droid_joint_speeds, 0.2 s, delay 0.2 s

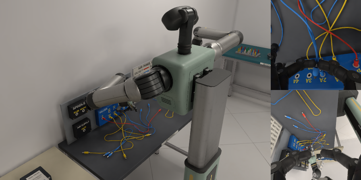R joints 67 102 -70 99 -82 39 -81, 345 -496 334, 8 57 -82, -99 14 0, 16, tips 0 -18 129, 23 101 130, 0 16 131, -23 102 129. L joints 62 16 -82 94 -76 -41 49, 509 -32 136, 29 -15 -95, 34 94 -4, 1, tips 0 12 129, 23 -83 143, 0 -7 131, -23 -81 144. Torso joints 874. Base. Camera -527 971 1077, 60 -65 -47, -74 -67 -2

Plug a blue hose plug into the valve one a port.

[0.00, 0.00, 0.01, 0.00, -0.01, 0.00, 0.00, 0.87, 0.000, 0.000, 0.000, 0.000, 0.000, 0.000, 0.000, 0.000, 0.000, 0.000, 0.000, 0.000, 0.21, -0.07, -0.38, -0.51, 0.41, 0.31, 0.12, 1.00, 0.000, 0.000, 0.000, 0.000, -0.007, -0.004, 0.000, 0.000, 0.000, 0.000, 0.006, -0.003, -0.003, 0.000, 0.000, 0.00]
